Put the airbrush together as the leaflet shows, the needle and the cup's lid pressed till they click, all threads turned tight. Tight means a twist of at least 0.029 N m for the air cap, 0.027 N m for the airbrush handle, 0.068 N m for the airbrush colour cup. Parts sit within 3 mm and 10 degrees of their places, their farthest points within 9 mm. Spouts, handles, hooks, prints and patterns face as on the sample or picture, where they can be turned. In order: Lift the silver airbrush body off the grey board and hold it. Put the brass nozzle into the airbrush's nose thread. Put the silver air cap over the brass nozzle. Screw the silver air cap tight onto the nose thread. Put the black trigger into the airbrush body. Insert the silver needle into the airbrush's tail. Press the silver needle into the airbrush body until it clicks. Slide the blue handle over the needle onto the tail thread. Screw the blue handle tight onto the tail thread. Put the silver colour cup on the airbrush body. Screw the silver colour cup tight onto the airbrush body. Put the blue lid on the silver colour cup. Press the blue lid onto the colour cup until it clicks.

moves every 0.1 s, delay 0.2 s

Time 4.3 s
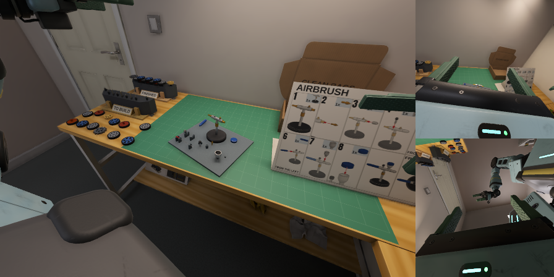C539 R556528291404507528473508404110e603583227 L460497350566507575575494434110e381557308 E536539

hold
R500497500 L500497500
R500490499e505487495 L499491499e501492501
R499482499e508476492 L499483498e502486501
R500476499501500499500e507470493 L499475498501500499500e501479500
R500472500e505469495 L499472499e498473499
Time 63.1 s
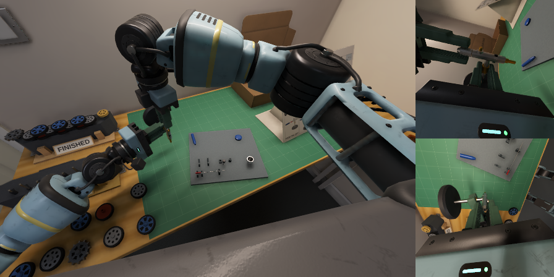C550 R472583332500600500579500439019e547538314 L471591341570499571500600501014e387597239 E489550

R500500499501446500500
R500500500501446500500
R500500500500446500500
R500500500500446500500
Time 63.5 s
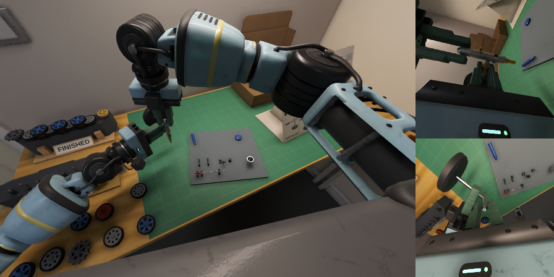C550 R472583332499600500600501506019e547539315 L471591341570499571500600500014e387597239 E489550

R500499499500448500500
R500499499500455500500
R500500500500465500500
R500500500500481500500
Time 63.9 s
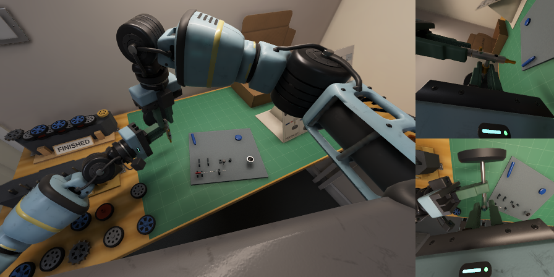C550 R472583332499600500557501582019e547539314 L471591341570499571500600500014e387597239 E489550

R500500499500494500500
hold
hold
R501500500500514500490
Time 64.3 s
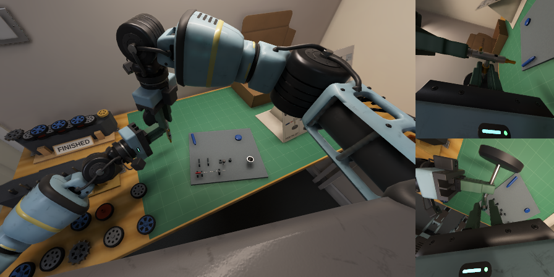C550 R472583332499600499536501593019e547539314 L471591341570499571500600500014e387597239 E489550

R501500500500529500500
R500500500500541500500
R500500500500550500500
R500500500500553500500
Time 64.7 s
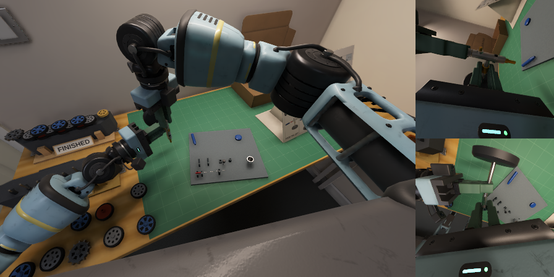C550 R472583332499600499561501579012e547539315 L471591341570500571500600500014e388597239 E489550

R501499500500553500500
R501499500500554500500
R501499500500554500500
R500500500500555499500
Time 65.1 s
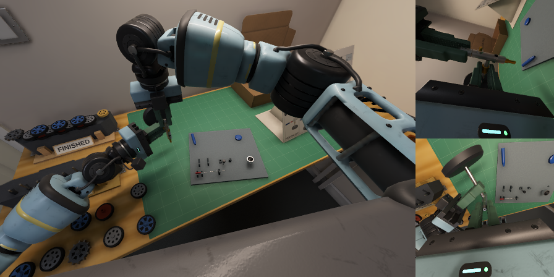C550 R472583332499600500599501511012e547539315 L471591341570500571500600501014e388597239 E489550

R500500500500555499500
R500500500500554500500
R501500500500553500500
R501499500500554500500
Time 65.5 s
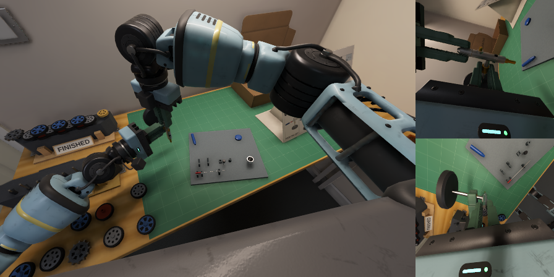C550 R471583332500600500582500442012e547539314 L471591341570499571500600500014e388597239 E489550

R501499500500554500500
R500499500500554499500
R500500500500554499500
R500500499501554500500
